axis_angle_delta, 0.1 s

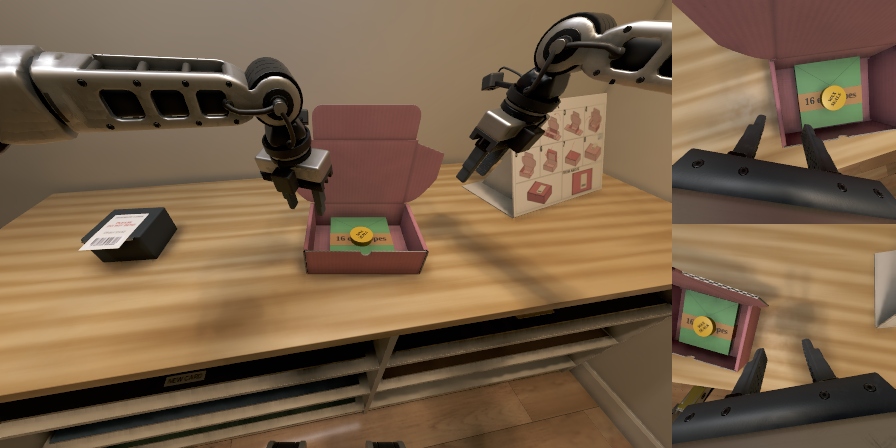R 540 -279 191, 23 12 -97, 47 -88 0, 50. L 486 58 147, 24 -9 -97, -36 -93 0, 50. Base. Head 0 40. Camera 125 0 403, 76 0 -64, 0 -100 0

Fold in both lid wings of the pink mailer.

right position: 1.6 0.0 0.3; rotation: -0.04 0.00 1.00 13.0
left position: 0.6 6.1 1.7; rotation: 0.00 0.00 -1.00 15.5
base: 0.0 0.0 0.0
